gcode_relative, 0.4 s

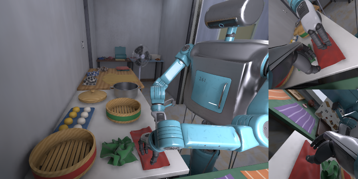R 475 63 847, 0 1 -100, 43 90 1, 36, tips 15 21 124, 22 72 126, 4 72 125. L 562 104 841, 0 -2 -100, -1 100 -2, 36, tips 15 -21 125, 21 -72 126, 4 -73 126. Base. Camera 793 428 1274, -41 -84 -36, -90 42 3

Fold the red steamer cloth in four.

T1 G91 G1 X9.1 Y37.1 Z-19.3 A1.0 B-0.2 C7.1 S36.4
T2 G91 G1 X1.7 Y-1.9 Z-15.6 A-0.5 B0.0 C-9.8 S35.9
